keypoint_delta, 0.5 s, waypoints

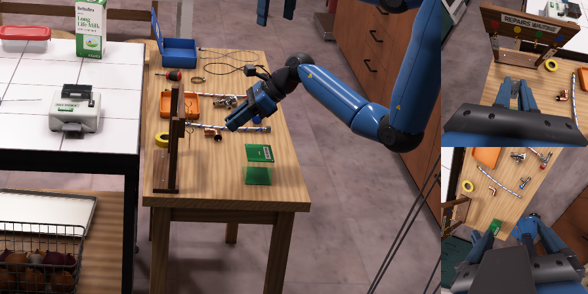R 203 636 1906, 0 100 0, 73 0 68, 94. L 101 842 1666, -69 73 -4, -6 0 100, 20. Camera 1006, 4 48 88, 100 -9 0

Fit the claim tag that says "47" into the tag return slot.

R500500500 L596577516431379489430378501
